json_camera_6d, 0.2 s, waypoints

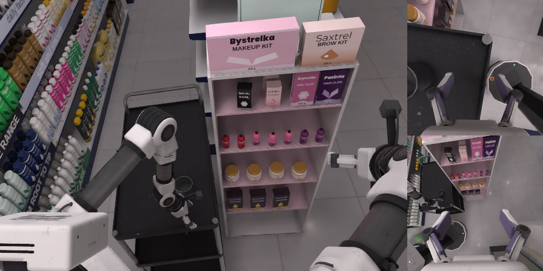R 310 46 642, 7 -2 100, 100 -1 -7, 96. L -48 325 1298, 43 52 74, 19 75 -64, 85. Camera 2107, -10 -64 -76
{"right": {"position": [0.310, 0.046, 0.642], "rotation": [-0.006, -1.000, -0.015, 0.997, -0.005, -0.075], "gripper": 0.096}, "left": {"position": [-0.048, 0.325, 1.298], "rotation": [0.885, -0.411, -0.220, 0.188, 0.746, -0.639], "gripper": 0.085}}

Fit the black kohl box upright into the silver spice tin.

{"right": {"position": [0.308, 0.044, 0.644], "rotation": [-0.007, -1.000, -0.014, 0.997, -0.006, -0.077], "gripper": 0.096}, "left": {"position": [-0.094, 0.229, 1.354], "rotation": [0.775, -0.631, -0.048, 0.487, 0.642, -0.592], "gripper": 0.096}}
